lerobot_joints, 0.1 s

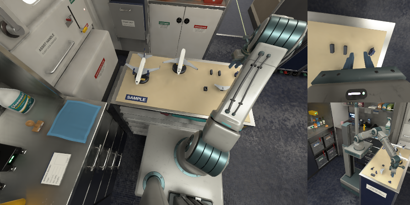R joints 19 50 -7 74 11 54 137, 652 -241 83, 7 3 -100, 22 -97 -1, 30. Torso joints 577. Base. Camera -14 162 689, 45 9 -89, 19 -98 0
{"j1.pos": 19.0, "j2.pos": 49.7, "j3.pos": -7.3, "j4.pos": 73.6, "j5.pos": 10.8, "j6.pos": 54.2, "j7.pos": 137.4, "grip.pos": 27, "t1.pos": 577.3, "forward.pos": 0.0, "left.pos": 0.0, "turn_left.pos": 0.0}

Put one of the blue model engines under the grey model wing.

{"j1.pos": 18.4, "j2.pos": 54.6, "j3.pos": -12.8, "j4.pos": 66.6, "j5.pos": 13.2, "j6.pos": 58.9, "j7.pos": 151.1, "grip.pos": 27, "t1.pos": 577.3, "forward.pos": 0.0, "left.pos": 0.0, "turn_left.pos": 0.0}
